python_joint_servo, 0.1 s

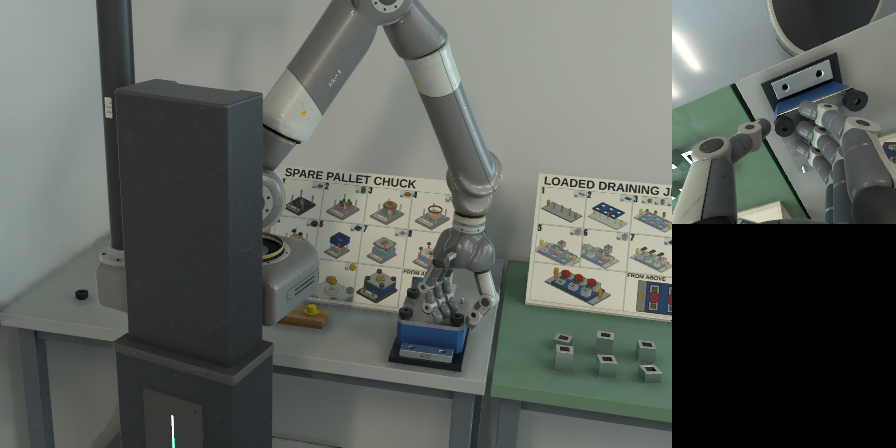R joints 51 27 7 126 -12 33 -128, 364 -288 849, 1 3 -100, 21 98 3, 35, tips 0 -30 176, 30 28 178, 0 28 178, -30 27 178. Torso joints 742. Base. Camera -1125 -732 1575, 85 41 -34, 44 -90 3
arm.servo_j([0.888, 0.466, 0.123, 2.201, -0.203, 0.576, -2.238])
arm.gripper.move(0.035)
arm.move_thumb(0.000, -0.030, 0.176)
arm.move_index(0.030, 0.028, 0.178)
arm.move_middle(0.000, 0.028, 0.178)
arm.move_ring(-0.030, 0.027, 0.178)
torso.move(0.742)
base.move(0.000, 0.000, 0.000)

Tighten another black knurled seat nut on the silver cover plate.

arm.servo_j([0.884, 0.466, 0.118, 2.201, -0.197, 0.574, -2.221])
arm.gripper.move(0.027)
arm.move_thumb(0.000, -0.025, 0.175)
arm.move_index(0.030, 0.024, 0.178)
arm.move_middle(0.000, 0.024, 0.178)
arm.move_ring(-0.030, 0.023, 0.178)
